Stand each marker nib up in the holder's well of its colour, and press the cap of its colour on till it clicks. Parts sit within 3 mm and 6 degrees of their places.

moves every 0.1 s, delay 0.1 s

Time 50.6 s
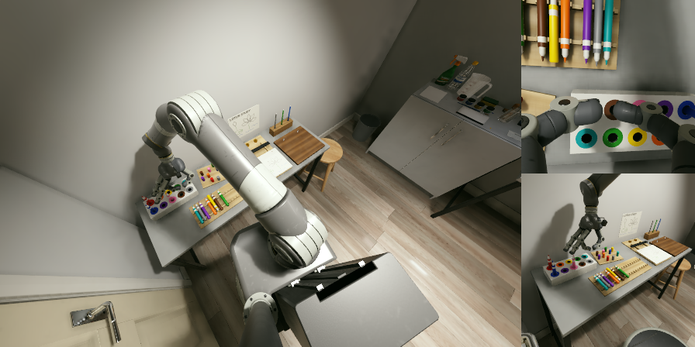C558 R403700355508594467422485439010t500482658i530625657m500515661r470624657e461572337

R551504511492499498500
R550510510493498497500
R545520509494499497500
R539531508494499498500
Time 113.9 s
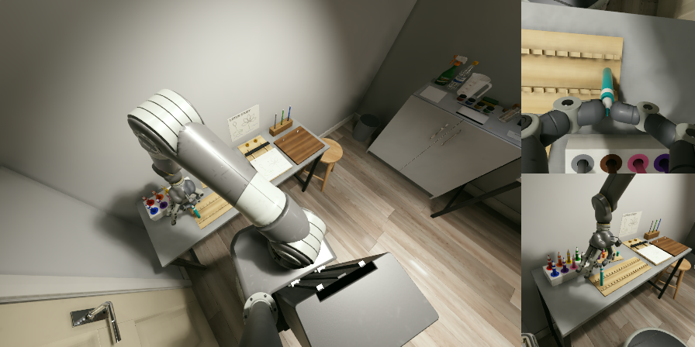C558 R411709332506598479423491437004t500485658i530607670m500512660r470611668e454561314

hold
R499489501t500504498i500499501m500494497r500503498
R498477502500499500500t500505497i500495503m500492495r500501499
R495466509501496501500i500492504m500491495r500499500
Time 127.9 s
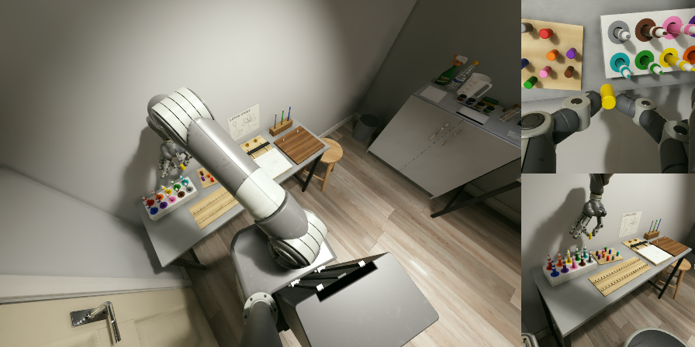C558 R389691379491599495415490449012t500481675i530602674m500517677r470599675e454568324

R461499468
R461501469500499501500
R464504472500498501500
R470506475
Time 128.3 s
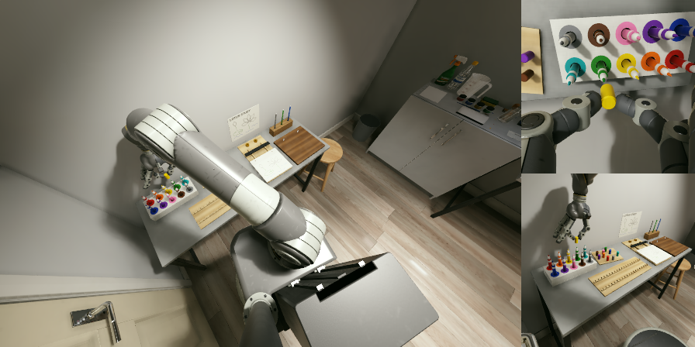C558 R372692366491599495416490447012t500481675i530602674m500517677r470599675e446573318

R479508483
R488508490
R495505496
R499501499
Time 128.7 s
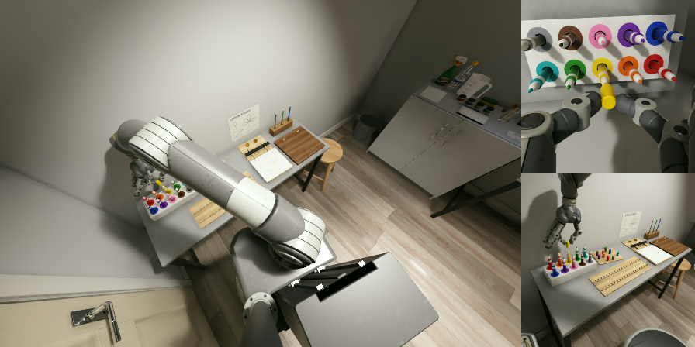C558 R365695360491599495416490447012t500481675i530602674m500517677r470599675e443577316

hold
hold
R501505501500500498500t500513495m500481492r500500499
R501510501501500497500t500520491i500507496m500471486r500501499
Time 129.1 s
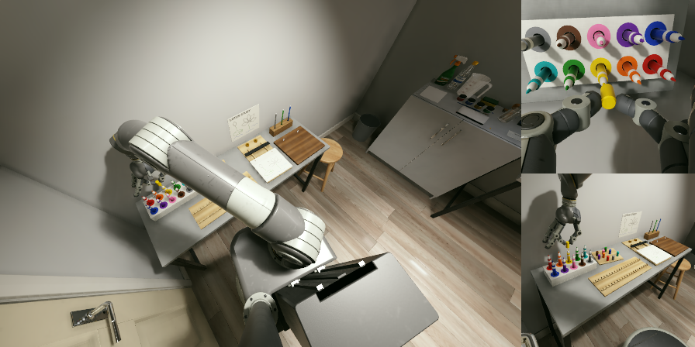C558 R365695361492600495416490447012t500482675i530602674m500517677r470599675e442578316

R500513501t500521491m500469485r500499500
R499512501501500499500i500506496r500496501
R501512501i500503498
R501512500m500469485r500497501
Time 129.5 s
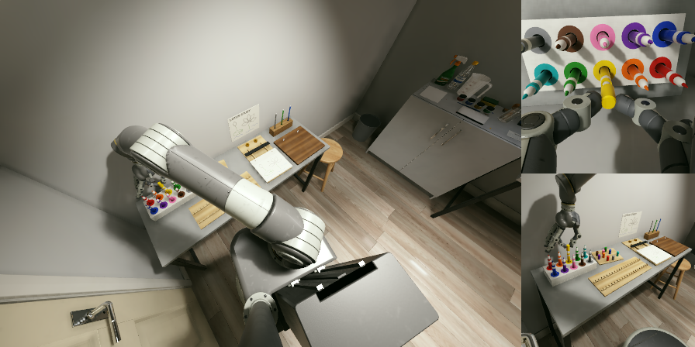C558 R366701361494600496416493446011t500482675i530605672m500516677r470596675e440582316

R500510500
R500509500
R500507500
R501508499e497505498
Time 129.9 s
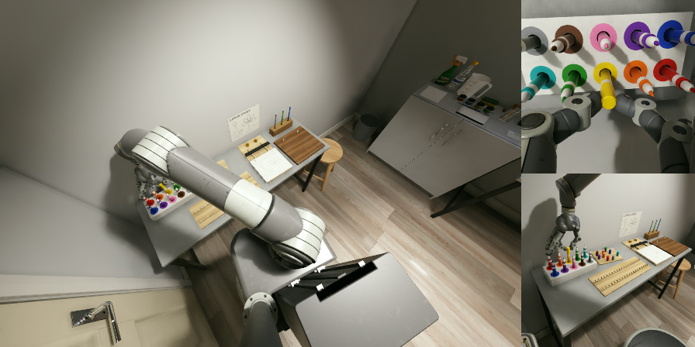C558 R365704361494600496416493446011t500482675i530605672m500516677r470595676e439584317

hold
R501508500
hold
hold
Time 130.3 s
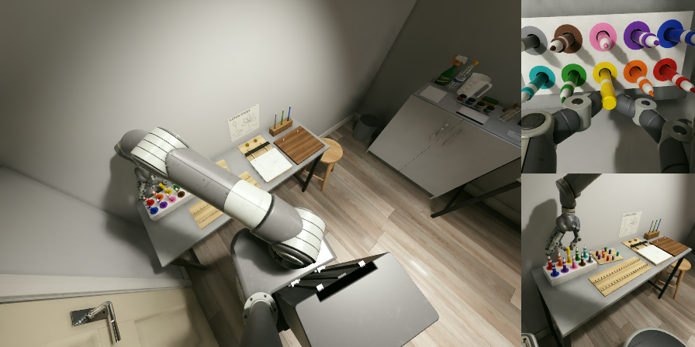C558 R365704361494600496416493446010t500483675i530605672m500516677r470595676e439585316

R501504499t500515494i500502499m500476490
R501501499t500505498i500501500m500491497
R501500500t500499500m500501500
R501497500t500498500m500501500
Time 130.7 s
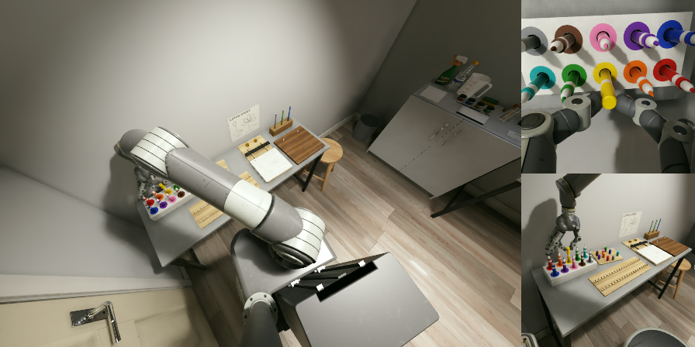C558 R365704361494600496416493446013t500482675i530606672m500518677r470595676e440584316

R501488500t500497500m500502500
R503479503t500497500m500502500
R516480515501500501500
R530487528502500502500t500497500i500507495m500502500r500510495
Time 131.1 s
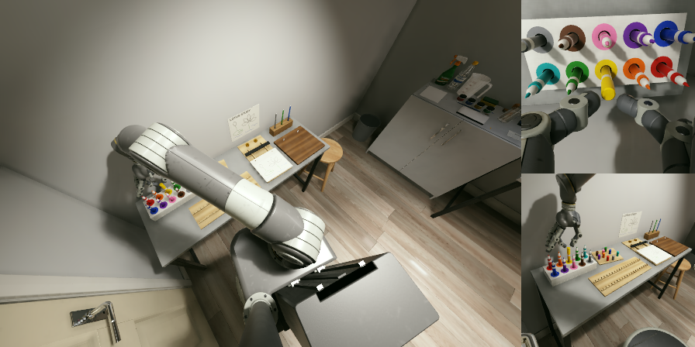C558 R369697364494600497416493446019t500478675i530605672m500521678r470595676e443578317

R538493535502500502500t500497500m500502500r500516491
R540495536503500502500i500513490r500517490
R540497536503500502500t500498501i500511492r500515490e519484514
R539498537502500502500m500501501r500511492e518488516
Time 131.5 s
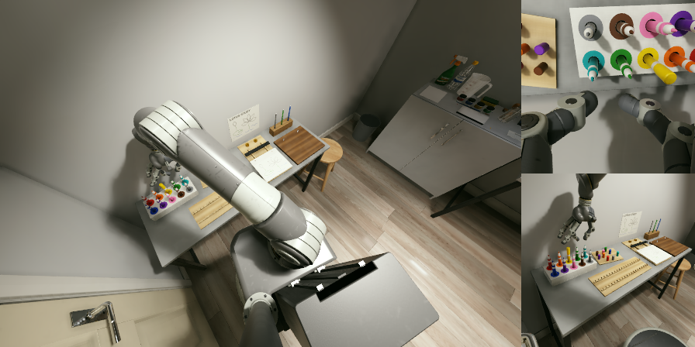C558 R386695379490599501416492446023t500476675i530612667m500522678r470613666e452570323

R539502538502500501500i500513489r500509494
R539508537502500501500i500509492m500501500r500506496
R537516534502500501500i500505496r500505496
R535523532502500501500i500505496
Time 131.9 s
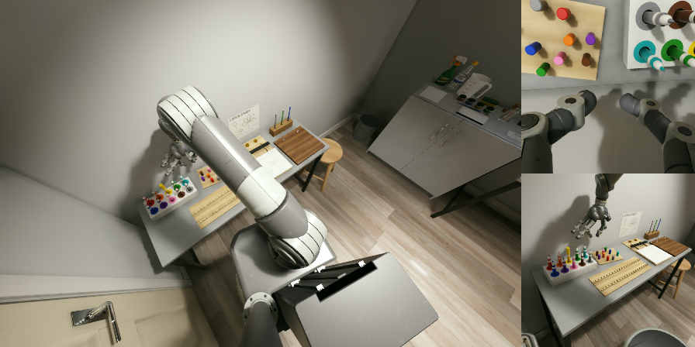C558 R402698396488599504416492446025t500475676i530621660m500523678r470622659e460569332

R533530530501500501500
R530533529501500501500i500502498
R526532525i500502498
R521528519
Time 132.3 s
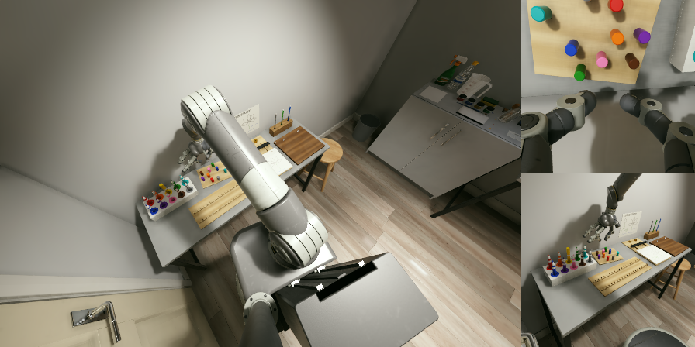C558 R416712408487599504417491445025t500475676i530623659m500523678r470624657e465577344

R514519513
R507510507e501507504
R504505503e499504501
R502504502e500503501
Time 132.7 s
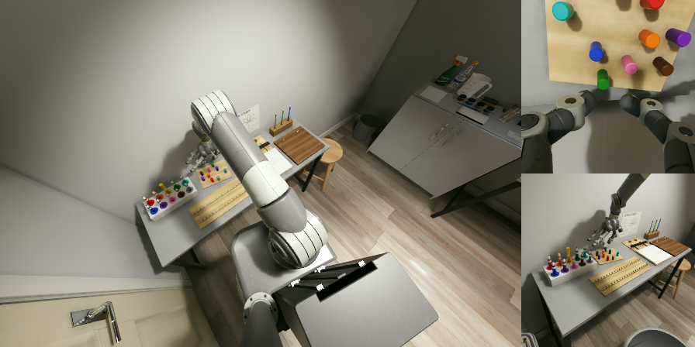C558 R420718412487599505417491445025t500475676i530623659m500523678r470624657e466581347

R502502502
hold
hold
hold
R500506500501500501500
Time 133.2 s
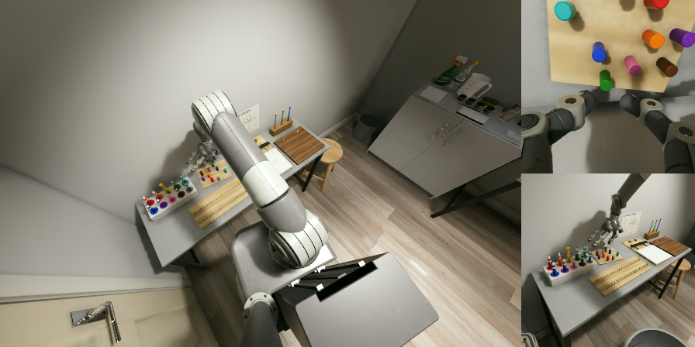C558 R421719412487599505417491445025t500475676i530623659m500523678r470624657e467582348

R500513500
R500517499
R499517499
R499514500
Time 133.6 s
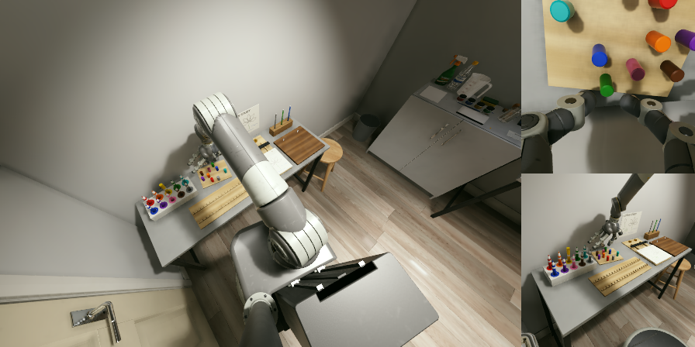C558 R421724412486599506417491445025t500475676i530623659m500523678r470624657e466586349

R500511500t500505500i500502498m500496500
R500506500
R500502500t500506500m500496500
R500501500t500506500m500496500
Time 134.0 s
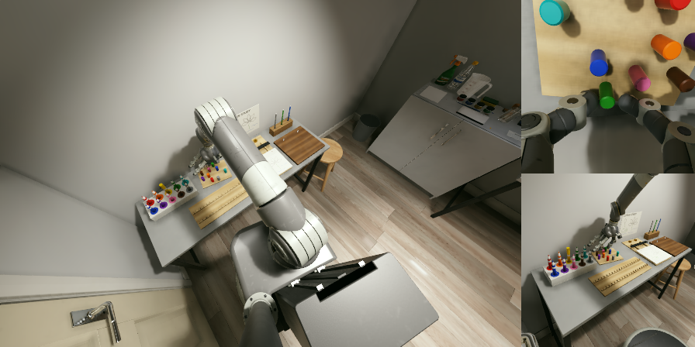C558 R420728412486599506417491445019t500478676i530622659m500520678r470624657e466588350

R500501500500501500500t500506500m500496500
Rt500501500m500499500
R500498499t500504498i500501499m500492497r500498502
R500490499t500508496i500497502m500486494r500493506
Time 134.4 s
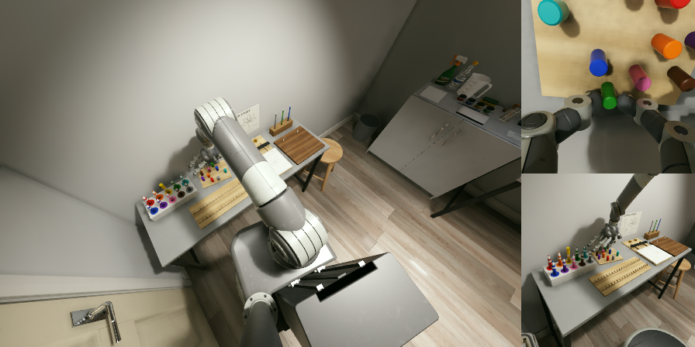C558 R420729412486599506416491446015t500481677i530622660m500519678r470624657e466588350

R500479499500499500500t500511495i500493505m500482493r500493506
R496467496500498500500i500493506r500492506
R491459492500497500500t500511496i500495503r500492506
R486456486500494500500i500498502r500492506e498470481
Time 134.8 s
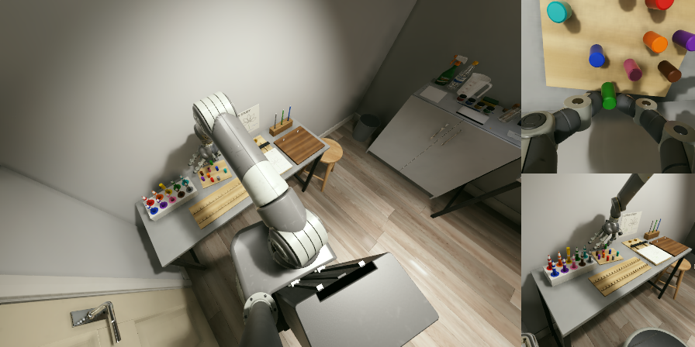C558 R419718411485599506417491444012t500482676i530612668m500518677r470616664e467578346

R481457481500492500500i500497502r500492505
R477460477499491499500i500493504r500492505
R475463475499490499500i500494503r500492505
R472470471500489500500i500496502r500492505
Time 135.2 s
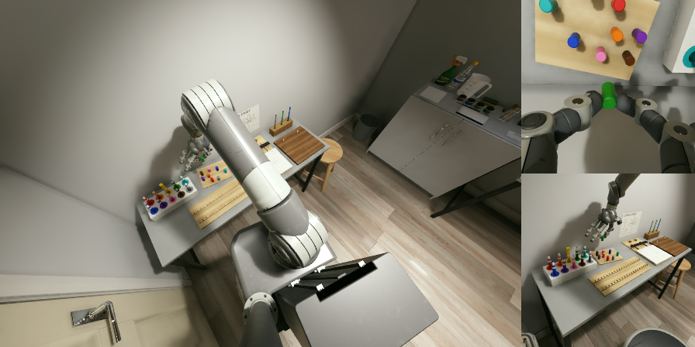C558 R410699402485599504425491434012t500482676i530606671m500518677r470606671e466567337

R469477468500488500500i500495503r500493504
R466487467499487500500i500494503r500496502
R463497465499486500500
R463501464500485500500r500498501
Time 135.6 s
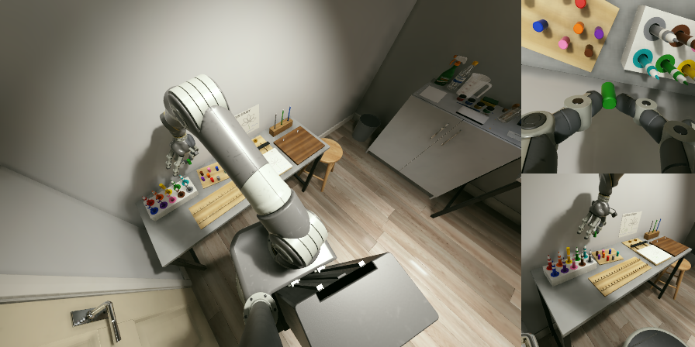C558 R396691388484599501439491421012t500482676i530599675m500518677r470599675e462564331

R464501463500486500500i500497501e483506486
R467502467500487500500e483508487
R471504471500488500500
R480507481500492500500
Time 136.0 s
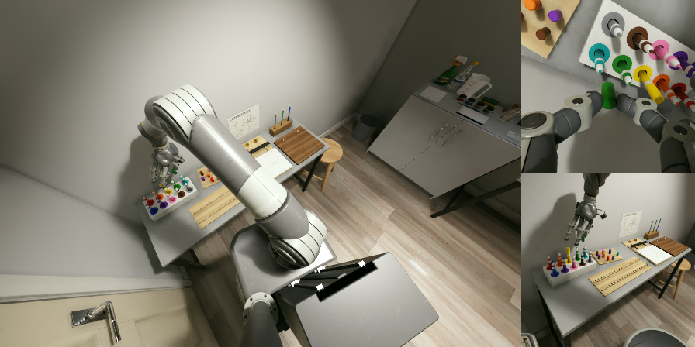C558 R380692373485599498457491410012t500482676i530595676m500518677r470597676e455567325

R490510490500496501500
R496506496
R500502499
R500500500499500500500
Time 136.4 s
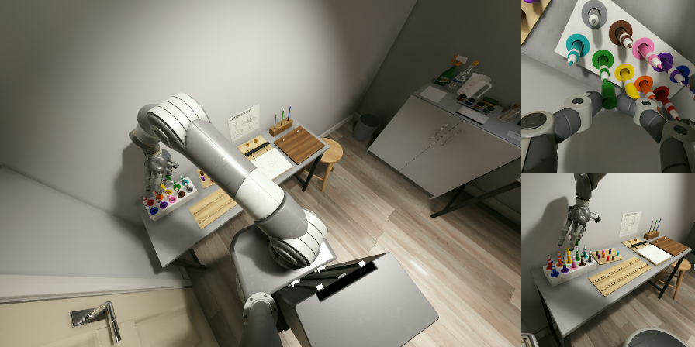C558 R376695368484599497463491408012t500482676i530595676m500518677r470597676e454569325

R500500500
R500500500500500500500
R501501500t500513495m500480492
R501505501502500499500t500520490i500501499m500469485r500500499
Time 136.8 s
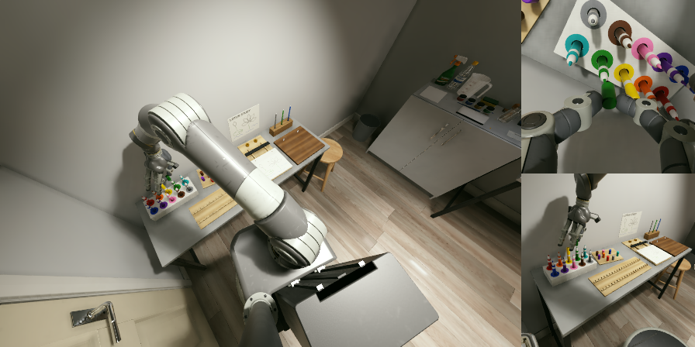C558 R376695368484599497463491408012t500483676i530595676m500518677r470597676e454569325

R500510502504500498500t500522490i500501500m500468484
R499512501m500468484r500499500
R500512500i500499500r500498501
R501512500
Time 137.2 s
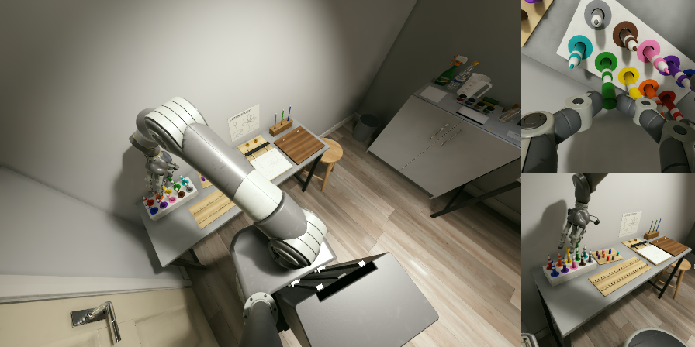C558 R376699369486599500463495407011t500483675i530596676m500517677r470596675e451572325

R500512500
R499511500
R500508500
R501507500
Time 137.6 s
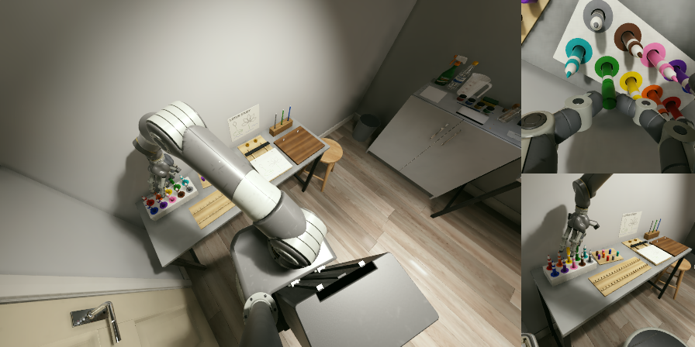C558 R376704369486599500462495407011t500483675i530595676m500517677r470595676e450575325

R501508499
R500508499
R501508499
hold
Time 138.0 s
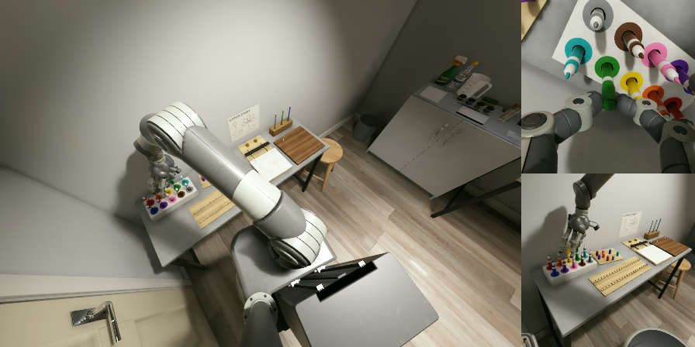C558 R375704369486599500462495407010t500484675i530595676m500517677r470595676e450575326

hold
R501505499t500516493m500475489
R501502499t500505498m500491497
R501500500t500499500m500501500
R501497500t500498500m500501500
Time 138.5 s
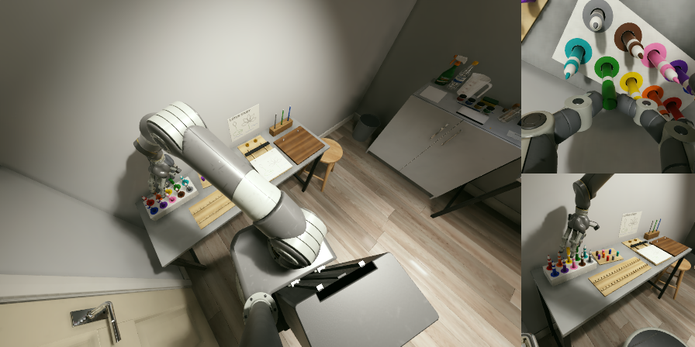C558 R376704369486599500462495407013t500482675i530595676m500519677r470595676e450574325

R500489500t500497500m500502500
R503480501t500496500m500503500
R519481509500499499500t500496500i500502499r500502499
R536488518499498498500t500496500i500510495r500510495e517484507
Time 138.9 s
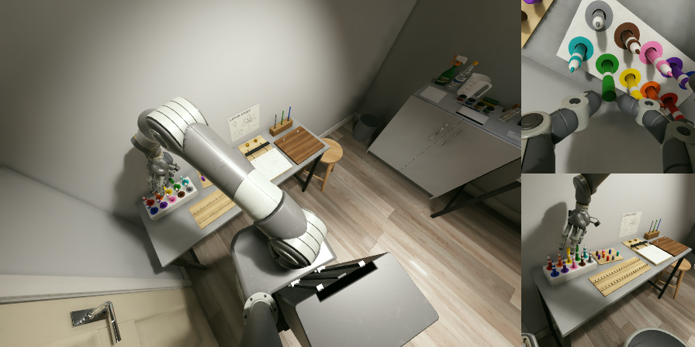C558 R379698370487599500463495407020t500478675i530595676m500522678r470595676e454569326

R544493523499499497500t500497500i500519490r500517491
R546495523499498497500t500497500i500518490r500517490
R547497523499498497500i500515490m500501500r500516489
R548498524499498497500i500512491r500513490
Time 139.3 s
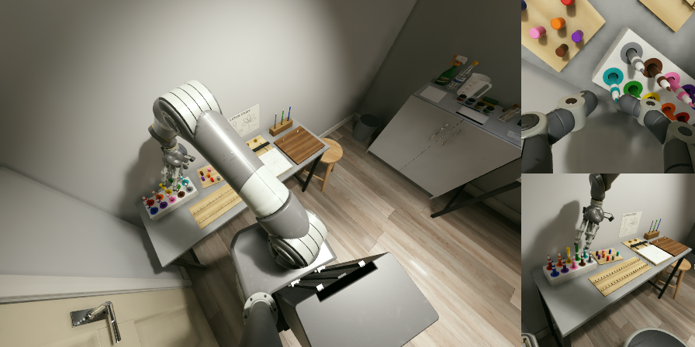C558 R400695380490600499466496406024t500475676i530615665m500523678r470614665e463563331

R548498524499498497500i500509493r500510492
R547499523499499497500r500506495
R547503523499499497500i500502498e517497512
R545508523499498497500e515501513
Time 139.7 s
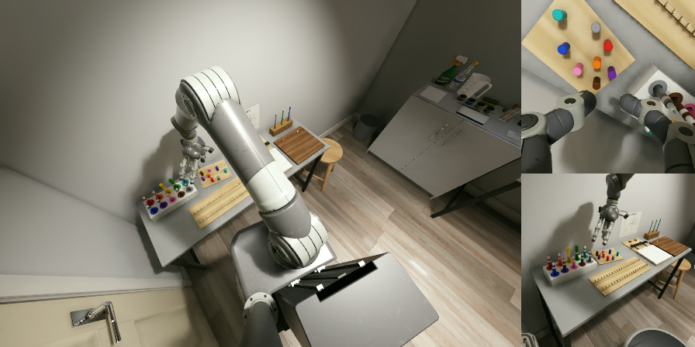C558 R421695391494600497468495405025t500475676i530624658m500523678r470624658e472560336

R540520520499498497500i500501499e511509517
R534532517i500503497e507517520
R528539514500499498500e503522521
R522539511e501524519
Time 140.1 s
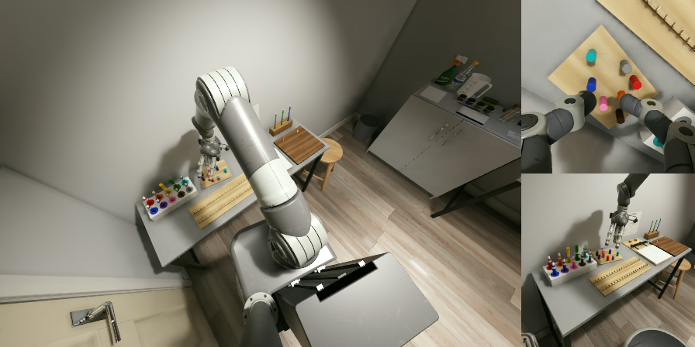C558 R437708398498600496470495405025t500475676i530623659m500523678r470624657e476567345

R515531507500499499500e500519514
R510521504e500513509
R505511503e500507505
R503506501e500504502
